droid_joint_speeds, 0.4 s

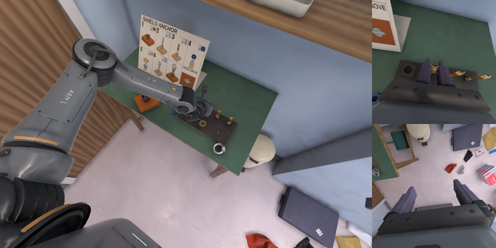R joints -26 130 18 106 -65 30 -53, 448 -437 333, 1 1 -100, 1 -100 -1, 94. L joints 87 33 -122 96 -28 -47 -41, 623 165 102, 74 0 -68, 0 -100 0, 21. Torso joints 561. Base. Head 33 66. Camera 210 32 771, 34 22 -91, 54 -84 0

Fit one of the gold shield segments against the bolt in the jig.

[0.01, 0.00, 0.00, 0.00, -0.01, 0.01, 0.00, 0.00, 0.29, 0.51, -0.13, 0.59, 0.19, 0.07, -0.40, 0.83, -0.006, 0.000, 0.000, 0.000, 0.00, 0.00]
